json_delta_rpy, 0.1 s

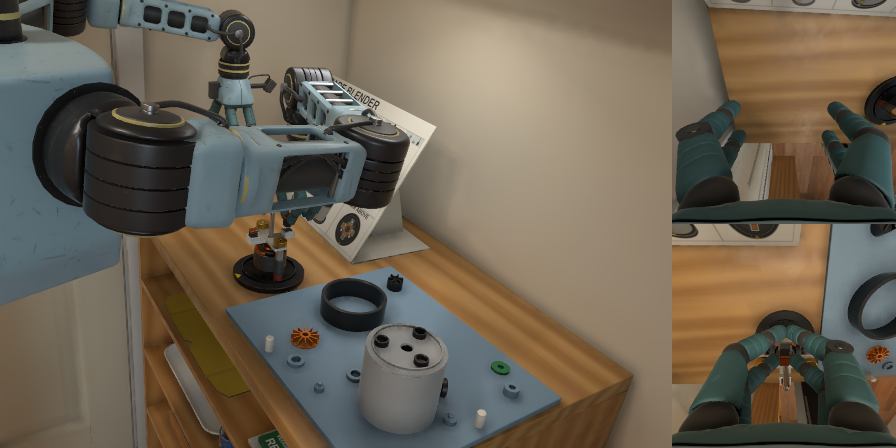R 517 -23 118, 0 0 -100, -32 -95 0, 0, tips 19 -4 130, 19 9 131, -19 13 131, -19 -12 131. L 584 234 160, 0 0 -100, -31 -95 1, 91, tips 18 53 131, 19 -54 131, -19 -53 131, -19 53 131. Base. Camera -208 -672 577, 71 55 -44, 65 -75 10

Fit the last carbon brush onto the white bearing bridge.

{"right": {"position": {"x": 0.2, "y": 0.1, "z": -1.2}, "rotation": {"roll": 0.3, "pitch": 0.4, "yaw": 0.0}}}
